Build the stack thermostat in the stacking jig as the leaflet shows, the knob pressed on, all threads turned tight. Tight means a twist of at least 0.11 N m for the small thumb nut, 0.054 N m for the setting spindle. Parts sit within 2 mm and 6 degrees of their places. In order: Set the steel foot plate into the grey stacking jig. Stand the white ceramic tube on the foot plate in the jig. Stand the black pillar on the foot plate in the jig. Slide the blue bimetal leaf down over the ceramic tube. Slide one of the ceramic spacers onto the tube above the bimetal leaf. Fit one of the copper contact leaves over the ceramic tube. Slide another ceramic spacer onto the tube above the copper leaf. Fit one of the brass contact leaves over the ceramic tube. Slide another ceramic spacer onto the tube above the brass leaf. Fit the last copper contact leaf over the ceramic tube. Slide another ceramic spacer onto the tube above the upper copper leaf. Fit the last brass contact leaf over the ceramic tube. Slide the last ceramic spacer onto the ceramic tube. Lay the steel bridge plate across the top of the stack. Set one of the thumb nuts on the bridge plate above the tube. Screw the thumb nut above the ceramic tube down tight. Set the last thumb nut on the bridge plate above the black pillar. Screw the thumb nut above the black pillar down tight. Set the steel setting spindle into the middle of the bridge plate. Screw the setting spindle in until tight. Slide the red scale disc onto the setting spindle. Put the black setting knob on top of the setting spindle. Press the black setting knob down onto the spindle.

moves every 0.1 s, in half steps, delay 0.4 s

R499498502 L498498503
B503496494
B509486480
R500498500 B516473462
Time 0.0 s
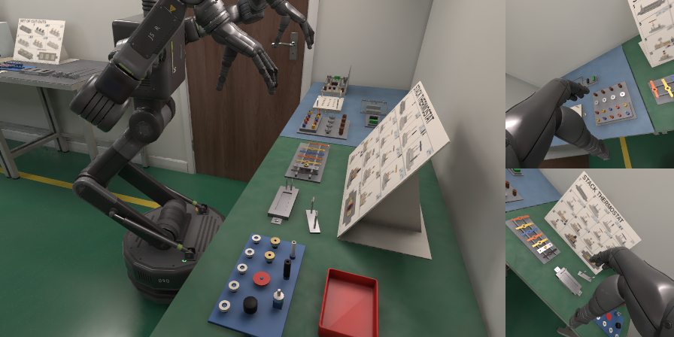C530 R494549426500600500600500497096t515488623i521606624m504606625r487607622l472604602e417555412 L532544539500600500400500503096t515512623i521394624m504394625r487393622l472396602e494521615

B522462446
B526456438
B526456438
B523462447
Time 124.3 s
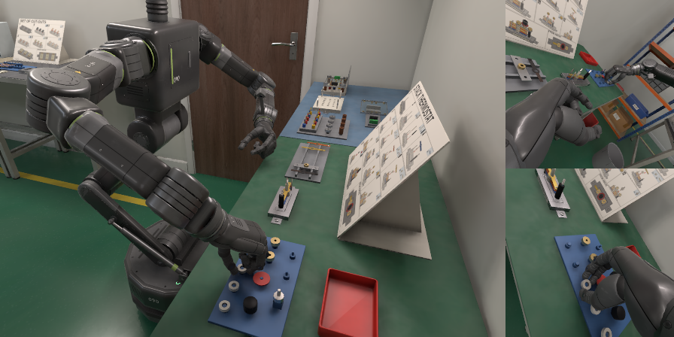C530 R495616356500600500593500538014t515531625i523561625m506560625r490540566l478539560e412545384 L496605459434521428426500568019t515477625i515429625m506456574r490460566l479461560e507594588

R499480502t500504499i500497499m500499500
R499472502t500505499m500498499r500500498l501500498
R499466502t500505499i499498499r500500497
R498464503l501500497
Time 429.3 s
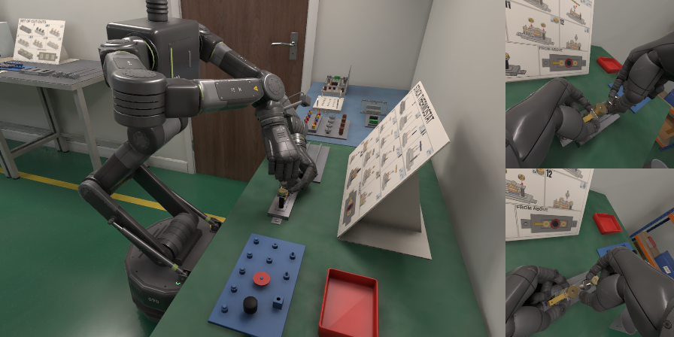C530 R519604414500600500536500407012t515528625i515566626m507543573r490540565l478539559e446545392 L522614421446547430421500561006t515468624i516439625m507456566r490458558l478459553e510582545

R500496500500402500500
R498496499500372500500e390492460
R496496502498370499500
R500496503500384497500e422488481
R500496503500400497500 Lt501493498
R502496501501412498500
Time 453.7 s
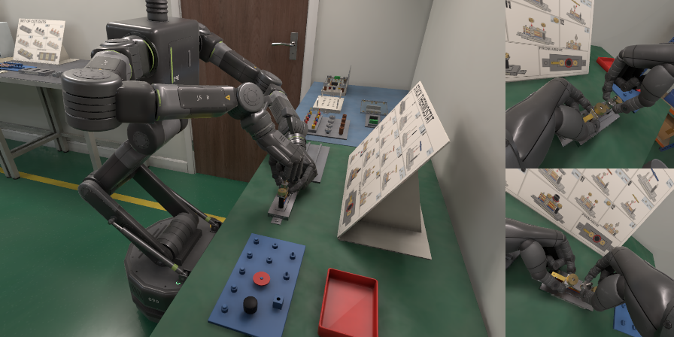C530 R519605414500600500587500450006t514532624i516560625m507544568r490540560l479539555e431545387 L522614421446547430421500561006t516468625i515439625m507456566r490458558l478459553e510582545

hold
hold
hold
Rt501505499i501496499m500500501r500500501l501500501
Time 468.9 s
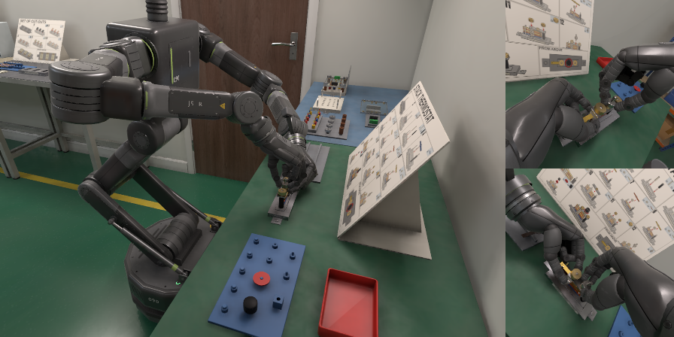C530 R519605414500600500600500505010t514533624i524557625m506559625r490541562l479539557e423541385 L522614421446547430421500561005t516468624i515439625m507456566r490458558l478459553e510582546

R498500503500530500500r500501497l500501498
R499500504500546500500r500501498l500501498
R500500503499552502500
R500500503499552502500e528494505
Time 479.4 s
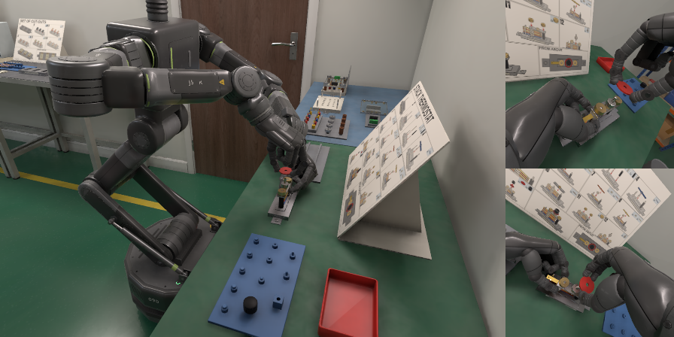C530 R519596414502600502595499469025t515527624i524567626m506567625r490542559l479541554e424539385 L522614421446547430421500561005t515468624i515439625m507456566r490458558l478459553e510582546

hold
hold
R499498502499500502500
hold
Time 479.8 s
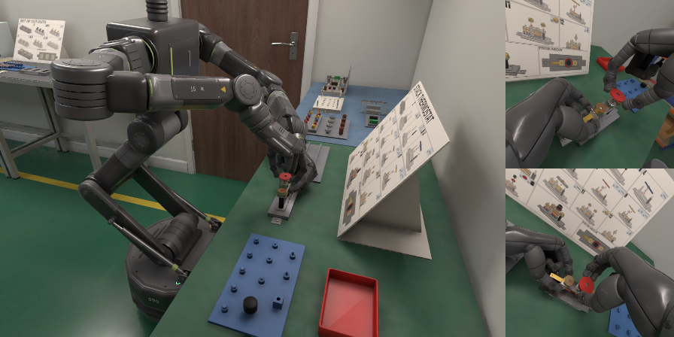C530 R519600414502600502595499469025t515527625i524567626m506567625r490542560l479541555e424540385 L522614421446547430421500561005t515468624i515439625m507456566r490458558l478459553e510582546

R499502502
R499506502
R499508502
R499508502
hold
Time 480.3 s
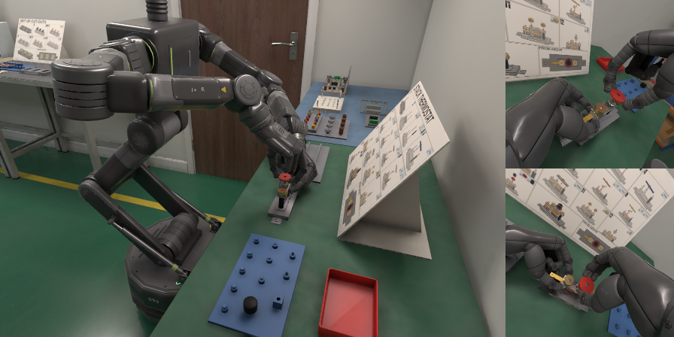C530 R519600414501600501595499469025t515527625i524567626m506567625r490542560l479541555e425540385 L522614421446547430421500561005t515468624i515439625m507456566r490458558l478459553e510582546

hold
hold
R499502502
R499508502
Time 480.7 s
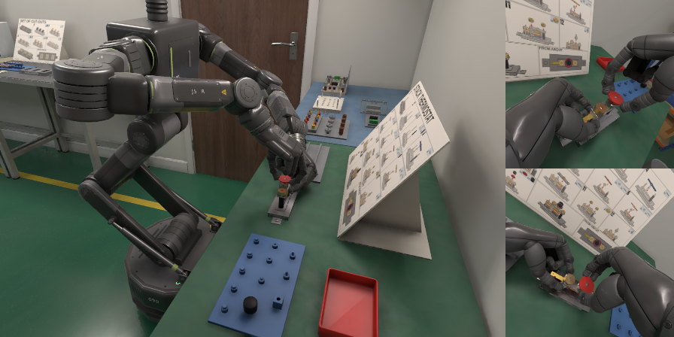C530 R519602414501600501595499469025t515527625i524567626m506567625r490542560l479541555e425540385 L522614421446547430421500561005t515468624i515439625m507456566r490458558l478459553e510582546

R499512502
R499510502t500504499i500498499m500498499
Rt500501500i500499500m500499500
R500498503t500499500i500501500m500501500
Rt500499500i500501500
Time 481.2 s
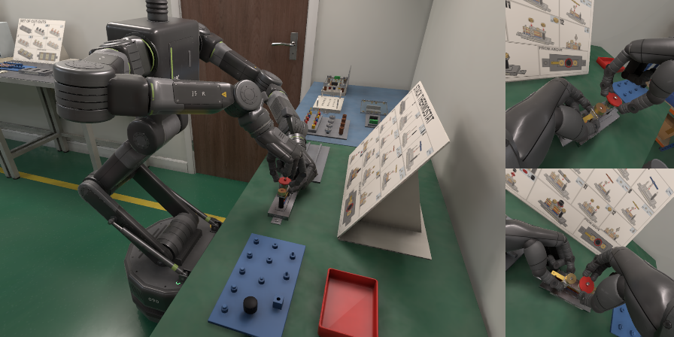C530 R519603414501600501595499469025t515527625i524567626m506567625r490542560l479541555e425541386 L522614421446547430421500561005t515468624i515439625m507456566r490458558l478459553e510582546

Rt500498500i500502500m500502500
R498490503t500498500i500503500m500503500
R498482503497500500500t500495500i500506500m500505500r500500501l500500501
R498470503t500496500r500500502l500500502
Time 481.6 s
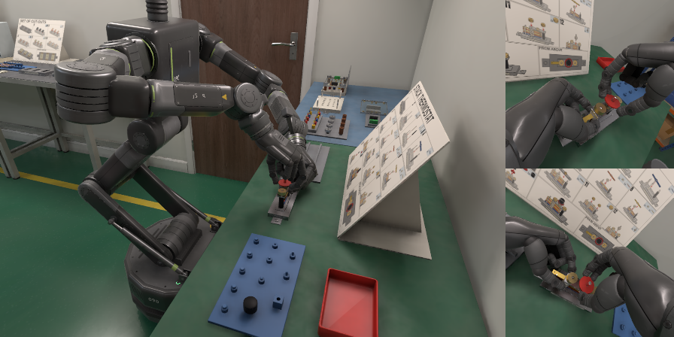C530 R519604414501600501595500469028t515525625i524568626m506568626r490542560l479541555e425541386 L522614421446547430421500561005t515468624i515439625m507456566r490458558l478459553e510582546

R500462503
R500462503499498502500r500500502l500500502
R499468502r500500502
R498480503i500499500
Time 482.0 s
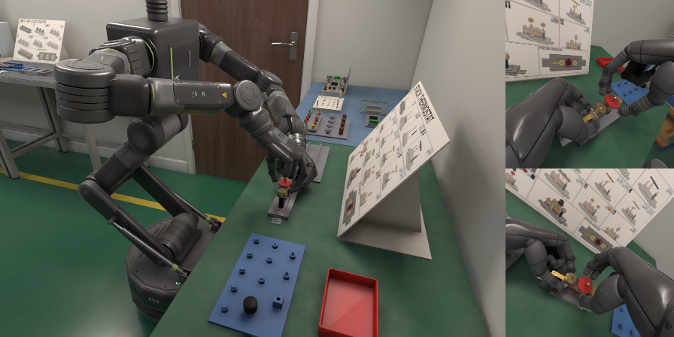C530 R519602414501600500595499469037t515521625i524573626m506573626r490542561l478541556e425540386 L522614421446547430421500561005t515468624i515439625m507456566r490458558l478459553e510582546

Rr500500501
Rr500499501l501499501
hold
Rr500499501
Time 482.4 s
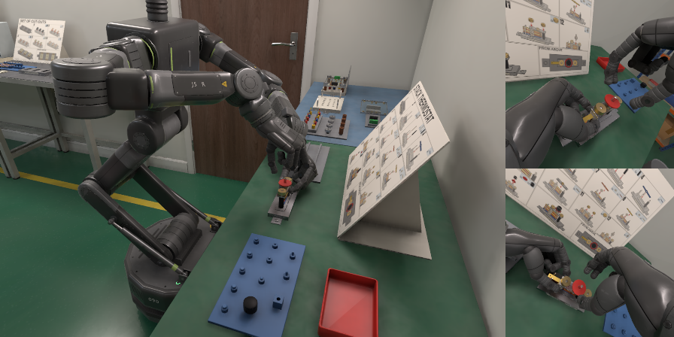C530 R519596414500600500595500470039t515520625i524574626m506573626r490542564l478541558e425539386 L522614421446547430421500561005t515468624i515439625m507456566r490458558l478459553e510582546

R496498495t500502500i500498500m500499500r500499501l500499501
R494498481t500507499i499496499m500497499r500500499l500500499
R488500455t500503500i500497500m500497500r500500501l500500501e474498496
R481500427t500503500i500498500r500500501l501500500
R474500400t500504499i500497499m500498499r500500498l501500499
R469500382t499500500i500499500m500499500r500500501l501500500
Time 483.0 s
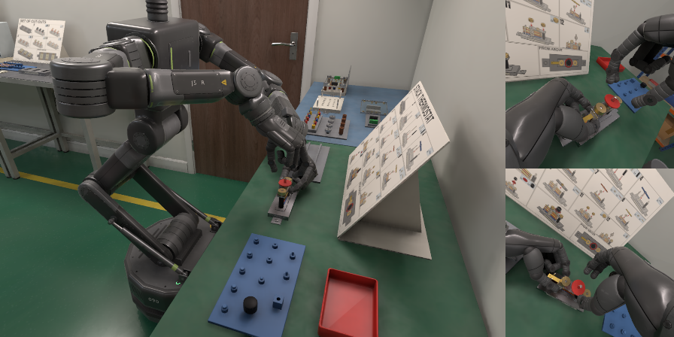C530 R519596413500600500595500470036t515521625i524572626m506573625r490540565l478539559e424539385 L522614421446547430421500561005t515468624i515439625m507456566r490458558l478459553e510582546

R468500371t500499500i500501500r500500501l500500501
R467500368500502500500
R466500369
R466500367
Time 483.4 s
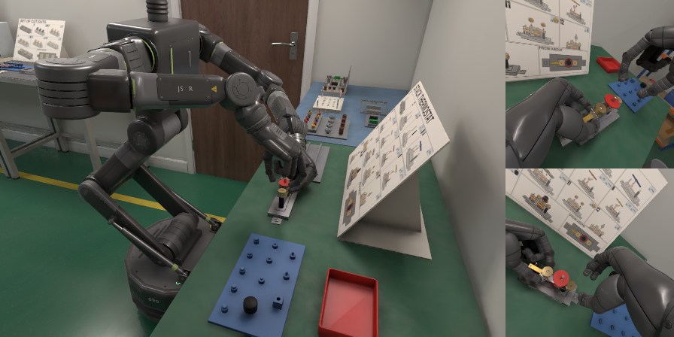C530 R515596398500600500595500470027t515526624i524568625m506569625r490540565l479539558e414540384 L522614421446547430421500561005t515468624i515439625m507456566r490458558l478459553e510582546

R466500367
R467500368e501496498
R467500375
R470498385
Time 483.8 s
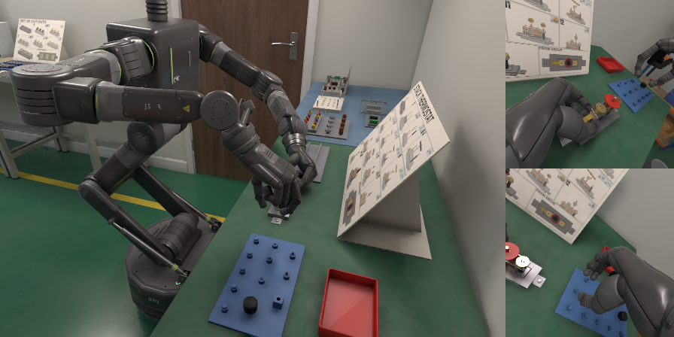C530 R509597372500600501595500469030t515525624i524569625m506570625r490540566l479539560e407542384 L522614421446547430421500561005t515468624i515439625m507456566r490458558l478459553e510582546

R473504407
R482510433
R490518463
R496524485
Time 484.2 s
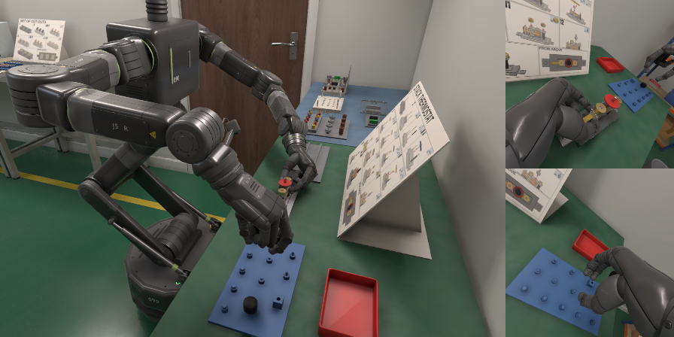C530 R502597347500600501595500469030t515525624i524569625m506570625r490540566l479539560e408542384 L522614421446547430421500561005t515468624i515439625m507456566r490458558l478459553e510582546

R497524498
hold
hold
hold
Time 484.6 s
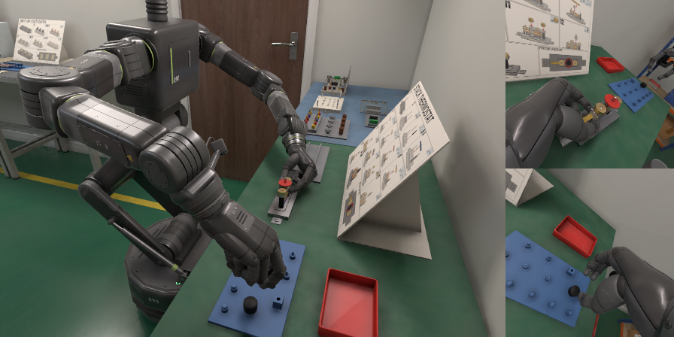C530 R499600335500600501595500469030t515525624i524569625m506570625r490540566l479539560e412543384 L522614421446547430421500561005t515468624i515439625m507456566r490458558l478459553e510582546

hold
hold
hold
R499496504
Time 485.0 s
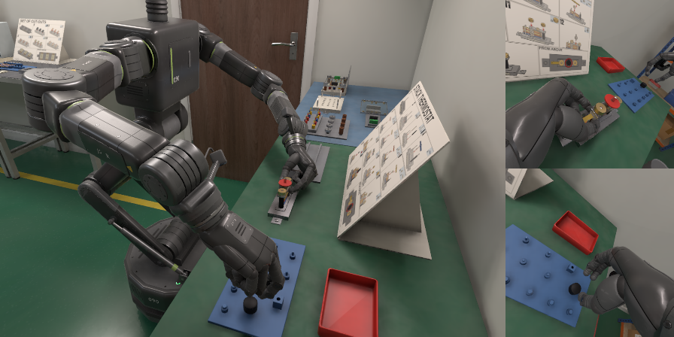C530 R499603335500600500595500469030t515525624i524569625m506570625r490540566l479539560e412544384 L522614421446547430421500561005t515468624i515439625m507456566r490458558l478459553e510582546

hold
hold
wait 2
R499506502
R498518503
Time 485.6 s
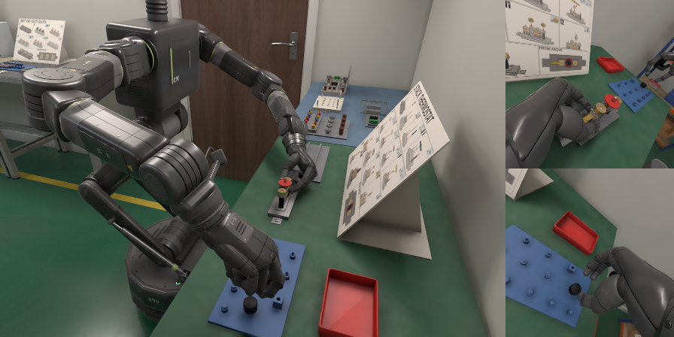C530 R499603335500600500595500469030t515525624i524569625m506570625r490540566l479539560e412544384 L522614421446547430421500561005t515468624i515439625m507456566r490458558l478459553e510582546

R499532504
R499540504
R500538503
R498530503
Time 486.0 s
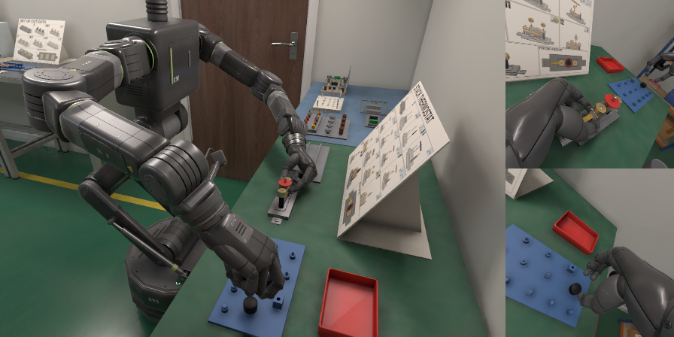C530 R499605335500600500595500469030t515525624i524569625m506570625r490540566l479539560e412544384 L522614421446547430421500561005t515468624i515439625m507456566r490458558l478459553e510582546

R498520503
R498512503t500502500i500498500m500497500
R499506502t500504500i500496500m500495500
Rt500504500m500495500
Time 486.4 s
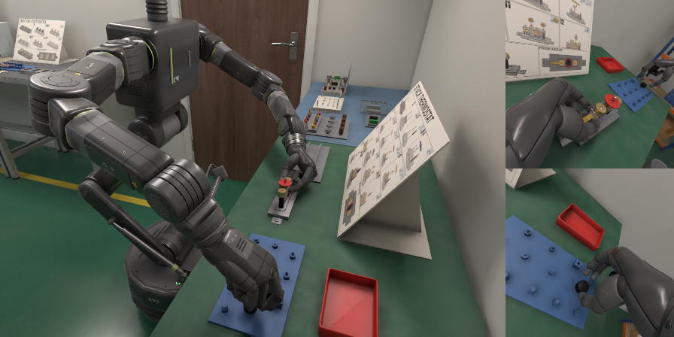C530 R499612335500600500595500469030t515525624i524569625m506570625r490540566l479539560e414547384 L522614421446547430421500561005t515468624i515439625m507456566r490458558l478459553e510582546

Rt500504500i500496500m500495500
R499496504t500504500i500496500m500495500
Ri500496500m500495500
Rt500499500i500496500m500500499
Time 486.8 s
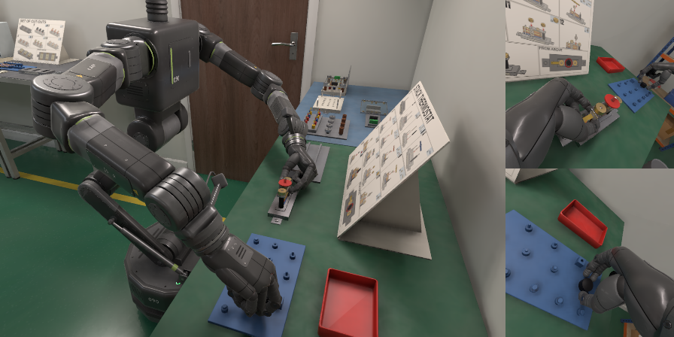C530 R499615335500600500595500469023t515528624i524566625m506565625r490540566l479539560e414547384 L522614421446547430421500561005t515468624i515439625m507456566r490458558l478459553e510582546

Rt500503499i499500500m500498499
Rt500508498i499499499m500496498r500500498l500500498
Rr500500497l501500497
Rr500500497
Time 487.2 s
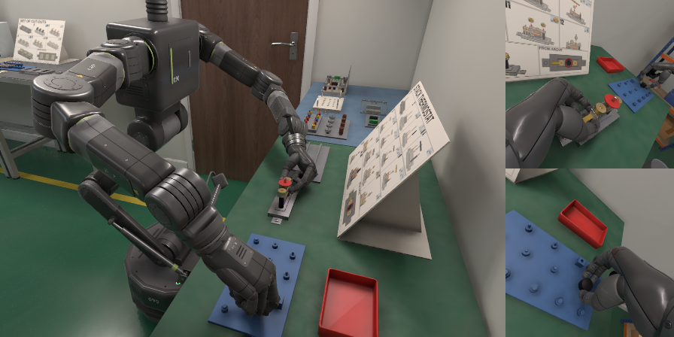C530 R499615335500600500595500469019t515528625i524562625m506562626r490540566l479539560e414547384 L522614421446547430421500561005t515468624i515439625m507456566r490458558l478459553e510582546

Ri500498500r500500497l501501497
Rr500500497
R499490502r500500497l500500498
R498484503i500497499r500501497l500500498
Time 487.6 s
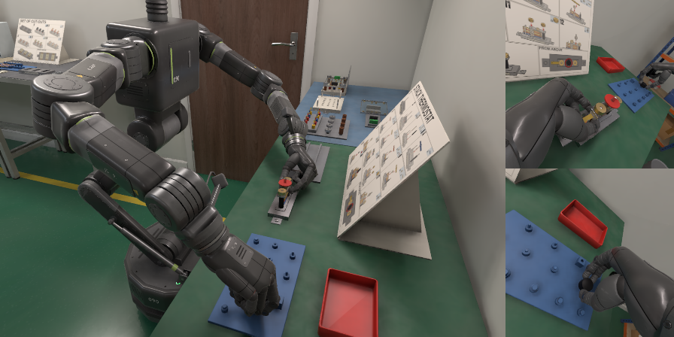C530 R499615335500600500595500469018t515530624i523563625m506562625r490540564l479539558e414547384 L522614421446547430421500561005t515468624i515439625m507456566r490458558l478459553e510582546

R498474503
R499468504l500501498
R499466502t500507498r500501499
R500468503
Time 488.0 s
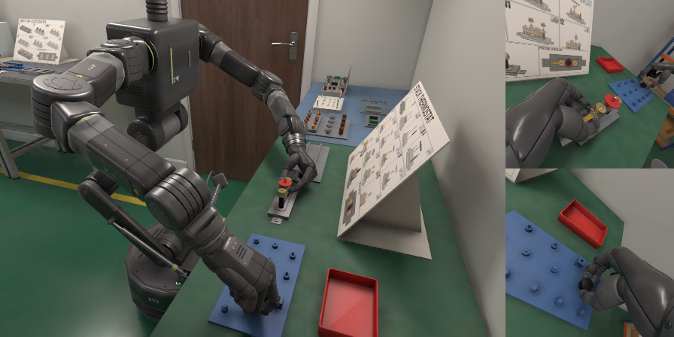C530 R499614335500600500595500469017t515530624i524563625m506562625r490541560l479540554e414547384 L522614421446547430421500561005t515468624i515439625m507456566r490458558l478459553e510582546

R498478503
R499488504
hold
hold
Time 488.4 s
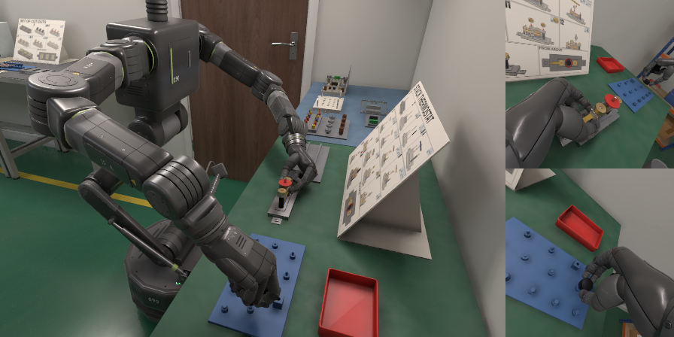C530 R499608335500600500595500469017t515530624i524563625m506562625r490542558l478541552e413546384 L522614421446547430421500561005t515468624i515439625m507456566r490458558l478459553e510582546

R501486513
R505474528e491484499
R511452553e481480499
R518438577
R522438602
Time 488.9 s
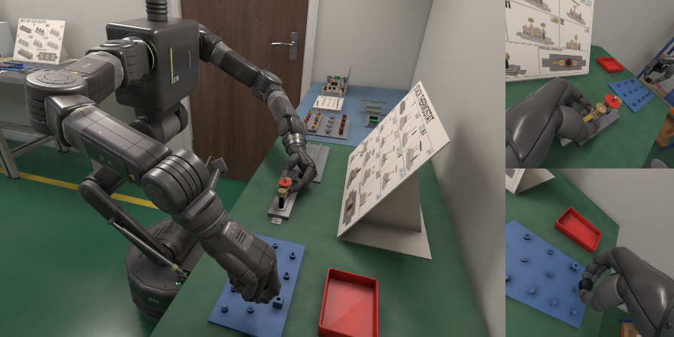C530 R499607335500600500595500469017t515530624i524563625m506562625r490542558l478541552e412545384 L522614421446547430421500561005t515468624i515439625m507456566r490458558l478459553e510582546

R527448620500500503500
R531466631
R534482638
R534490641
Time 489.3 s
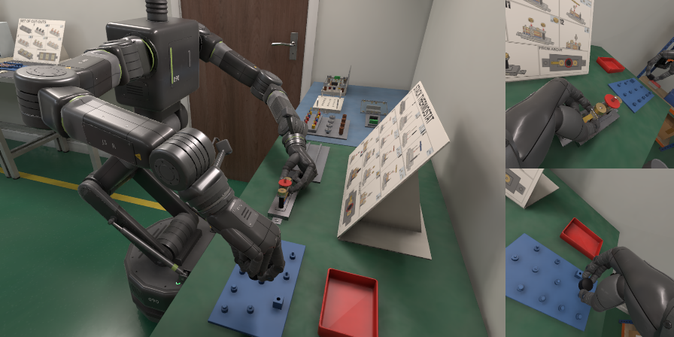C530 R502599345500600500595500469017t515530624i524563625m506562625r490542558l478541552e407542384 L522614421446547430421500561005t515468624i515439625m507456566r490458558l478459553e510582546

R533492639502500501500e528486498
R533492639503500502500e542480500
R533492639
R530494633
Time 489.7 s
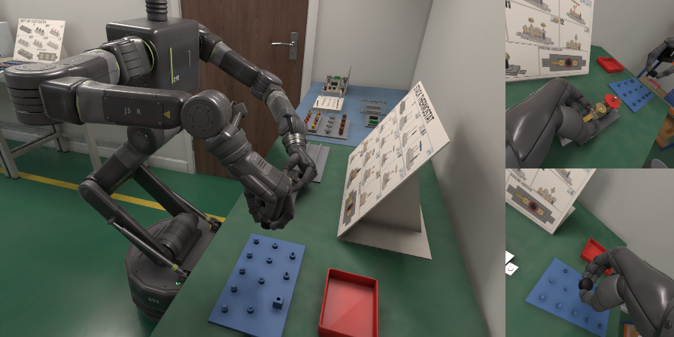C530 R508593370499600500595501469017t515530624i524563625m506562625r490542558l478541552e408541384 L522614421446547430421500561005t515468624i515439625m507456566r490458558l478459553e510582546

R528494622
R523496595
R515502568
R506512536
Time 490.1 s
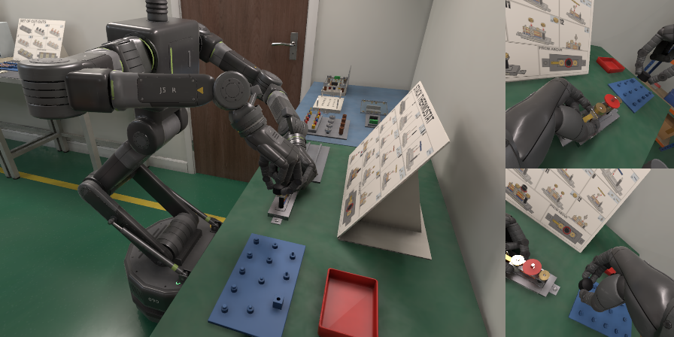C530 R515592396498600501595502469017t515530624i524563625m506562625r490542558l478541552e417538385 L522614421446547430421500561005t515468624i515439625m507456566r490458558l478459553e510582546

R502520518
R499522504
R499520502
R499512502
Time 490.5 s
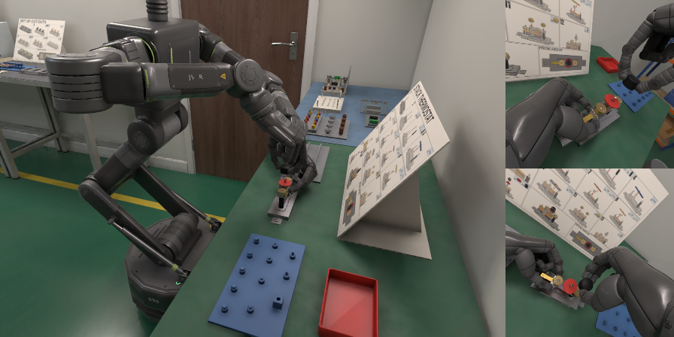C530 R519592412498600501595502469017t515530624i524563625m506562625r490542558l478541552e424537386 L522614421446547430421500561005t515468624i515439625m507456566r490458558l478459553e510582546

hold
hold
hold
hold
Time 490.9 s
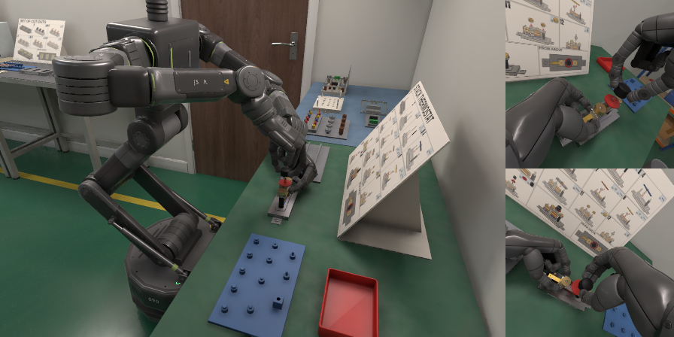C530 R519597414498600501595503469017t515530624i524563625m506562625r490542558l478541552e426538386 L522614421446547430421500561005t515468624i515439625m507456566r490458558l478459553e510582546

R499498502
R500500500
R500504500
R499506502e500496500
R499508504
R499506504
hold
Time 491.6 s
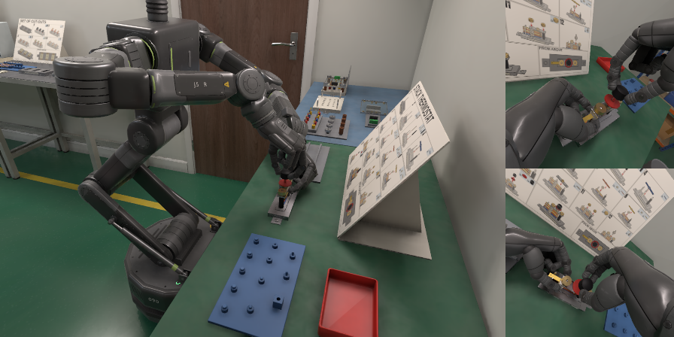C530 R519598413498600501595502469017t515530624i524563625m506562625r490542558l478541552e426539386 L522614421446547430421500561005t515468624i515439625m507456566r490458558l478459553e510582546

R499502502
hold
R499498502
hold
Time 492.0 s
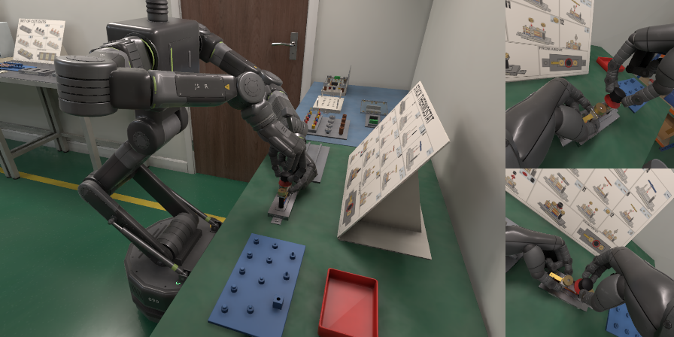C530 R519599414498600501595503469017t515530624i524563625m506562625r490542558l478541552e426538386 L522614421446547430421500561005t515468624i515439625m507456566r490458558l478459553e510582546

R499500502t500510498i499496499m500495499r500501499
R499506502t501511497i499495498r500501498l500501499
R499508502t500505499i500498499m500497499r500500499
Rt500499500i501500500m500500499r500499501l500500501
Rt500499500i500501500m500501499l500499501
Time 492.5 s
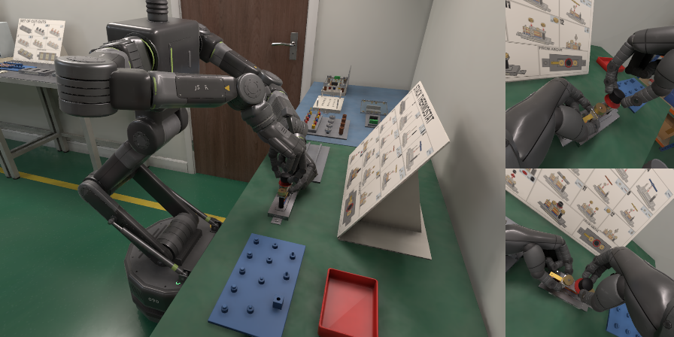C530 R519600414498600501595503469017t515530624i524563625m506562625r490542558l478541552e426538386 L522614421446547430421500561005t515468624i515439625m507456566r490458558l478459553e510582546

R498496503t500498500i500502500m500502500
R498492503t500498500i500503500m500503500
R498482503500500497500
R500476503m500503500r500500502l501500502
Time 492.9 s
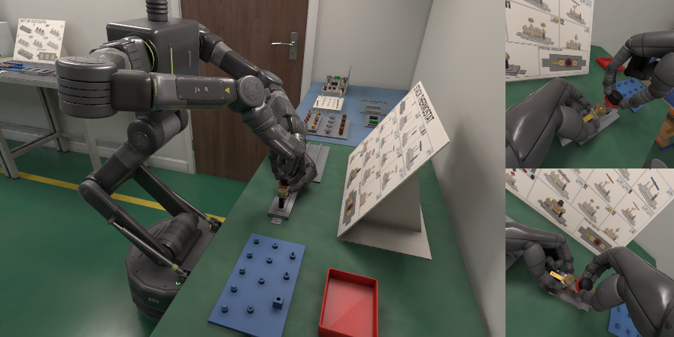C530 R519601413498600501595502469019t516529624i524563625m506562625r490542558l478541552e427539386 L522614421446547430421500561005t515468624i515439625m507456566r490458558l478459553e510582546

R500472503498500496500i499501500r500498503l501499504
R499478502t500506500i499496500m500495500r500499507l501498507
Ri500497500m500495500
R499496502i500496501m500495500
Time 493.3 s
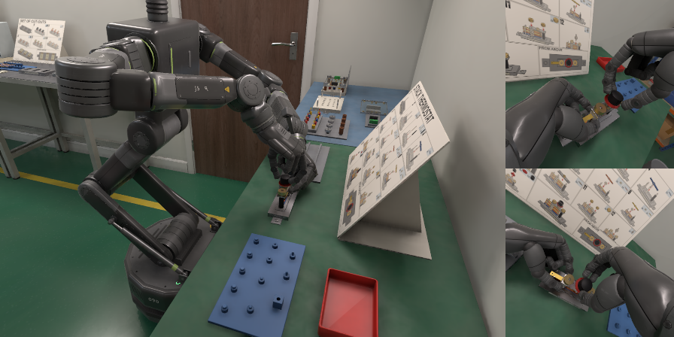C530 R519599414499600501595502469024t515527624i524566625m506565625r490542558l478541553e426538386 L522614421446547430421500561005t515468624i515439625m507456566r490458558l478459553e510582546

Rt500504500i500496501m500495500
Rt499504500i500495500m500495500
Rt499504500i500493500m500495500
Rt500505500i500494500m500495500
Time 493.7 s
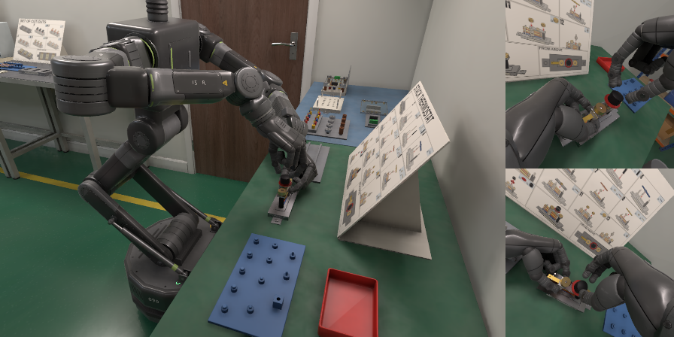C530 R519596414500600500595500469017t515531624i524563625m506563625r490540565l479539559e425538386 L522614421446547430421500561005t515468624i515439625m507456566r490458558l478459553e510582546

Rt500505500i500494500m500495500
Rt500505500i500495499m500495500
Rt500502499i500497499m500499499
R499500502t500505498i499496498m500497498l500501499
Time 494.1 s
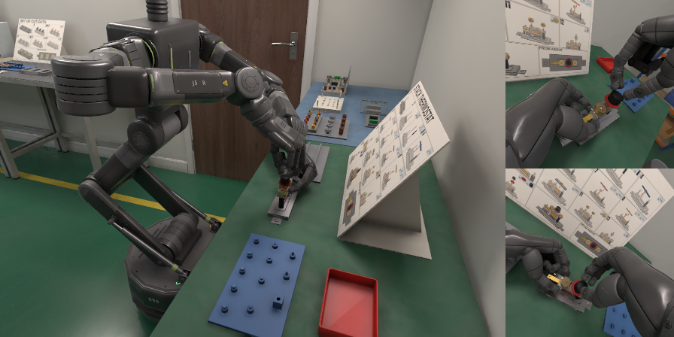C530 R519596413500600500595500469005t515536624i524557626m506556626r490541566l479539560e425538386 L522614421446547430421500561005t515468624i515439625m507456566r490458558l478459553e510582546

R499508502t501509497i498495499m500495498r500500497l500500497
R498514503t501511496i498494498m500494497l501500497
R498518503t500503499i500498499m500498499r500500497l501501497
R498522503t501505499i500498499r500500497l501501497
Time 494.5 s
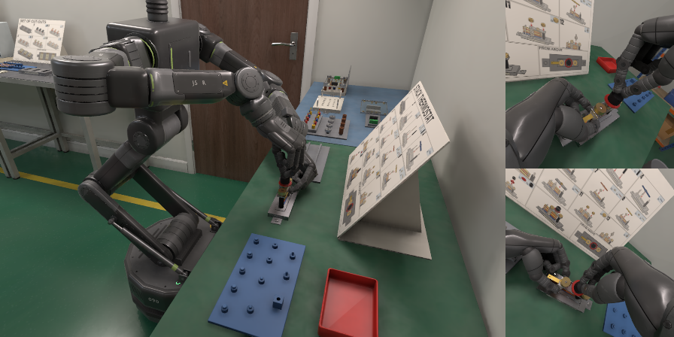C530 R519596413500600500595500469000t515541624i524551625m506552625r490541566l479539560e425538386 L522614421446547430421500561005t515468624i515439625m507456566r490458558l478459553e510582546

R497528500t501509497i499496498m499496498
R497532500t501510496i499495498r500500497l500500498
R497540500l500500498
R497542500r500501497l500500498
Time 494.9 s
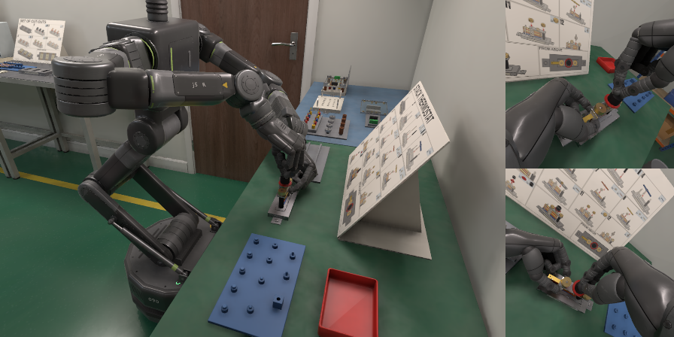C530 R519598414501600500595499469000t515542624i524550625m507550624r490541562l479540556e426539386 L522614421446547430421501561005t515468624i515439625m507456566r490458558l478459553e510582545

R503500500500500500500l500501498 L503502500
Lt501498499i501507498
Rt502510497r499501499l500501499
Rr499501499l500501499 Lt500495499
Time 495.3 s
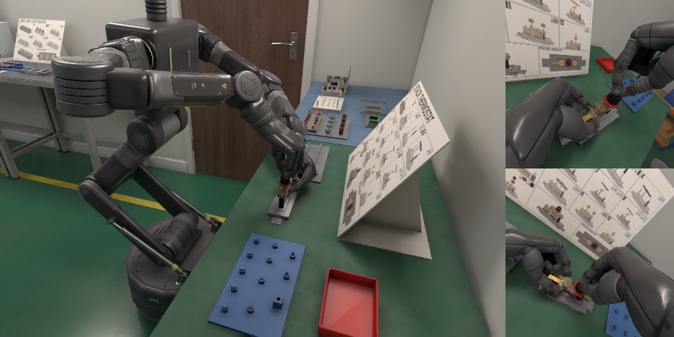C530 R519598414502600500595498469000t514542623i524549625m506550624r491541559l479540554e426539386 L522613422446547430421501561005t515466624i515437625m507456566r490458558l478459553e510582545

R498502503
Rr500501499
L500498503
R499500502
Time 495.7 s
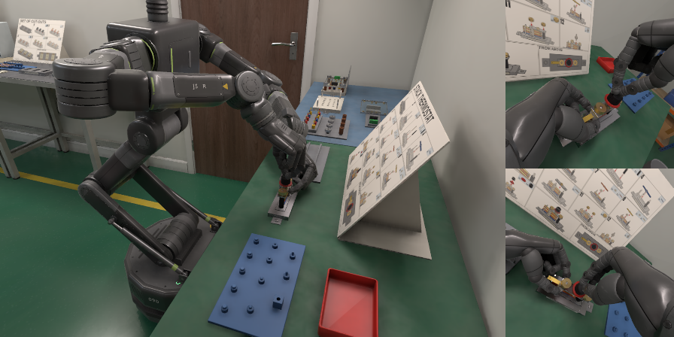C530 R520598413502600501595499470000t515543623i524549625m506550624r490542557l479541552e425539386 L522614421446547430421500561006t516468624i516439625m507456566r490458558l478459553e510582545

R495496504499500502500
R492494504499500504500
Rt501506498i498497499m500497499r500501499
Rt501509497i498496499m500495498r500501500
R499494502i498495498
hold
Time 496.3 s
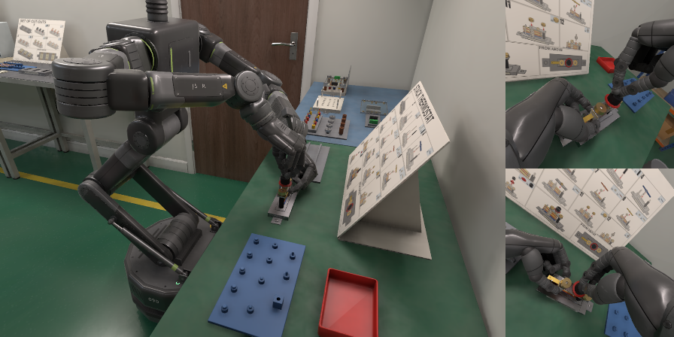C530 R520598414501600500595499470000t515543623i524549625m506550624r490543556l478542551e425539386 L522614421446547430421500562005t516468624i516439625m507456566r490458558l478459553e510582545

R499496502m499496498
Rt501505498i499499499m499500499r500499501l500500501 Lt499494499
R499496502t501493500i501509501m500510500r500496504l500499503
Rt500483501i502516501m500515500r500498508l500499505
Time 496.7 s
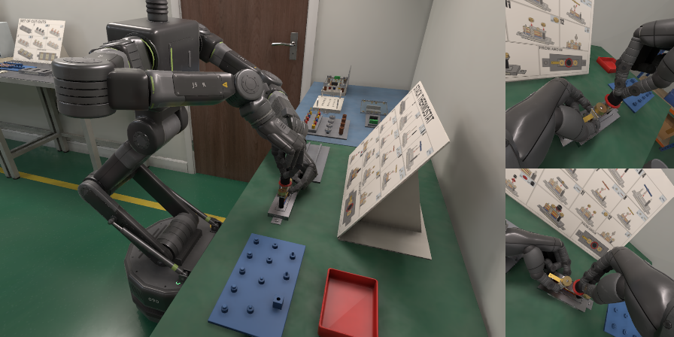C530 R519597414500600500595500470000t515543624i523549625m507550625r490544556l478542551e425539386 L522614421446547430421500561006t516468624i516439625m507456566r490458558l478459553e510582546

Rt500482501i501516500m500516501r500499505l501498507
Ri499511500r500500502
Rr500500502
hold
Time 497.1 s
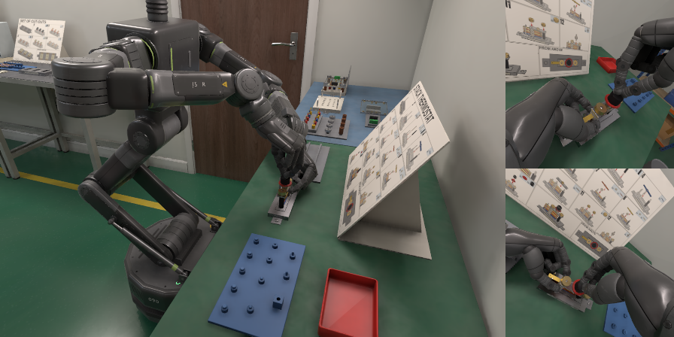C530 R519597414500600500595500470000t515542623i523552625m506553624r490542558l478541552e425539386 L522614421446547430421500561006t516468624i516439625m507456566r490458558l478459553e510582546

Ri500501500r500500502l500500501
Rr500500502
hold
R499504504
